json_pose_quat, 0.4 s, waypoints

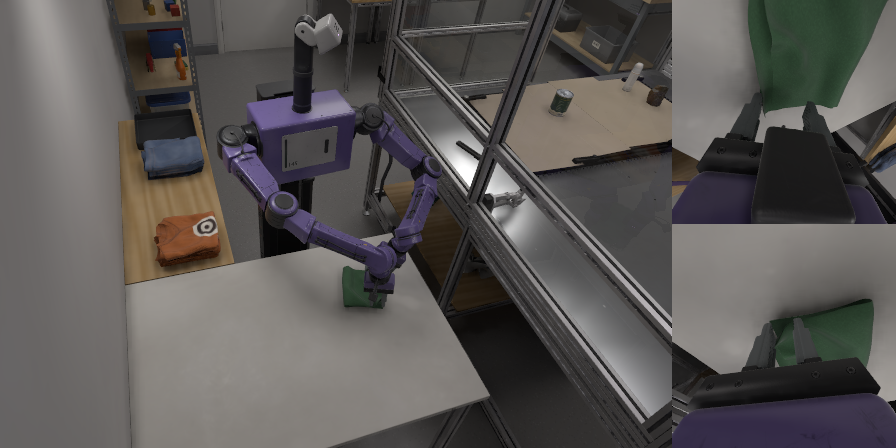R 580 75 35, 4 7 -100, -50 -86 -8, 28. L 457 135 32, -19 -33 -93, -46 -80 38, 60. Base. Camera 1357 -528 1329, -63 34 -70, 41 91 7
{"right": {"position": [0.580, 0.075, 0.035], "rotation": [0.040, -0.965, 0.259, -0.012], "gripper": 0.028}, "left": {"position": [0.457, 0.135, 0.032], "rotation": [0.185, 0.948, -0.255, -0.048], "gripper": 0.060}, "base": [0.000, 0.000, 0.000]}

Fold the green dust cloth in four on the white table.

{"right": {"position": [0.565, 0.050, 0.087], "gripper": 0.031}, "left": {"position": [0.461, 0.142, 0.069], "rotation": [0.184, 0.948, -0.254, -0.048]}}
